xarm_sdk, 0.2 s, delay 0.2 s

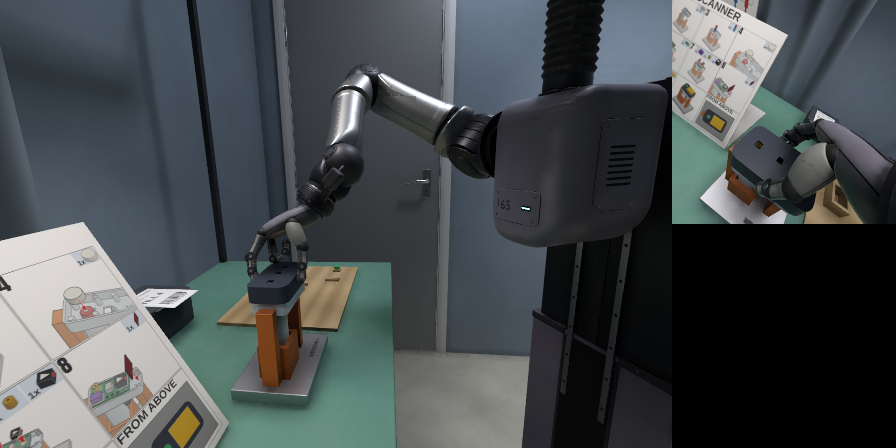R 484 -57 156, 14 40 -91, 94 -35 -1, 53, tips 12 5 104, 20 71 105, 5 70 105, -8 36 47. Base. Camera 499 407 329, -22 -95 -21, -97 23 -4
arm.set_servo_cartesian([484.4, -57.4, 155.6, -179.2, -25.1, 69.2])
arm.set_gripper_position(558)
arm.move_thumb(12.1, 5.2, 104.4)
arm.move_index(19.6, 71.0, 105.2)
arm.move_middle(5.0, 70.3, 105.1)
arm.move_ring(-8.4, 36.0, 46.5)
base.move(0.0, 0.0, 0.0)

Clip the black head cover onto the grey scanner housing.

arm.set_servo_cartesian([483.5, -56.7, 143.3, -179.1, -24.7, 69.1])
arm.set_gripper_position(402)
arm.move_thumb(15.5, 42.3, 96.3)
arm.move_index(18.9, 51.1, 102.3)
arm.move_middle(4.6, 52.1, 100.9)
arm.move_ring(-8.4, 36.0, 46.4)
